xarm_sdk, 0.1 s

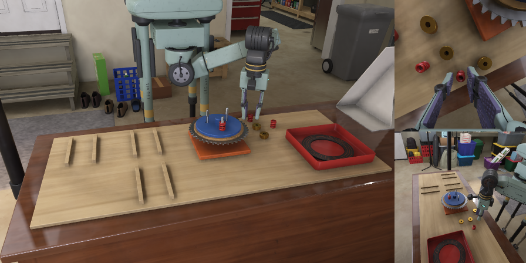R 633 154 41, 0 0 -100, -50 -86 0, 29. Base. Camera 1520 -257 520, -84 21 -50, 24 97 1
arm.set_servo_cartesian([632.7, 153.7, 41.3, -179.8, 0.0, -30.2])
arm.set_gripper_position(203)
base.move(0.0, 0.0, 0.0)

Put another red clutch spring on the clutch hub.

arm.set_servo_cartesian([632.6, 153.6, 36.0, -179.8, 0.0, -30.2])
arm.set_gripper_position(89)
base.move(-0.1, -0.2, 0.0)
